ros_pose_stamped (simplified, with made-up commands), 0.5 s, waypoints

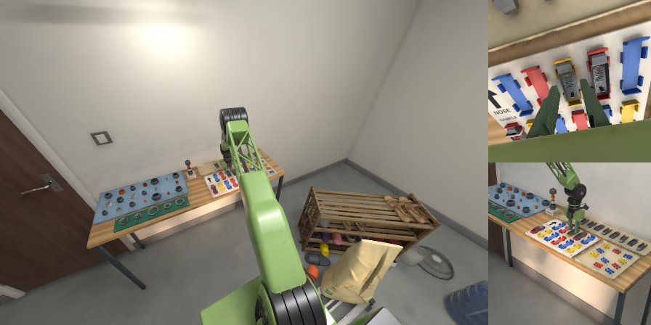R 998 -194 29, 0 0 -100, 0 -100 0, 36. Base. Camera 18 155 930, 71 -36 -61, -45 -89 0
pose: {position: {x: 0.9982, y: -0.1943, z: 0.0291}, orientation: {x: -1.000, y: 0.001, z: 0.001, w: 0.001}}
gripper: {position: 0.0361}
base: {forward: 0.0000, left: 0.0000, turn_left: 0.000}

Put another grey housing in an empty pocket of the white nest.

pose: {position: {x: 0.9977, y: -0.1942, z: 0.0515}, orientation: {x: -1.000, y: 0.001, z: 0.001, w: 0.001}}
